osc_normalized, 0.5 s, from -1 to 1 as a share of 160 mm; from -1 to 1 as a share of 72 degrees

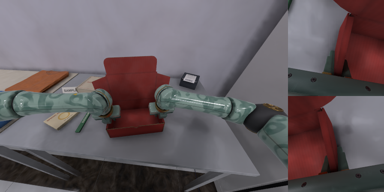R 556 -77 22, 37 4 -93, 12 -99 1, 9. L 526 166 23, 36 5 -93, 12 -99 0, 9. Base. Head 0 40. Camera 214 0 443, 76 0 -65, 0 -100 0

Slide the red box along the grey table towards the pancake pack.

[-0.029, -0.016, 0.285, -0.006, 0.045, -0.003, 0.56, -0.034, 0.007, 0.284, -0.004, 0.048, -0.002, 0.57, 0.000, 0.000, 0.000, 0.000, 0.000]
